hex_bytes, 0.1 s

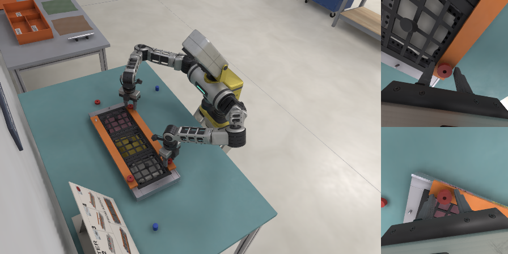R -236 1194 1252, 0 100 0, 93 0 -37, 46. L 6 1195 877, 0 100 0, 60 0 80, 46. Base. Camera 1267, 7 73 68, 100 -9 0

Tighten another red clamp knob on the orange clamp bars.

8008008007FF8007F29488008008008008017F1943800800800
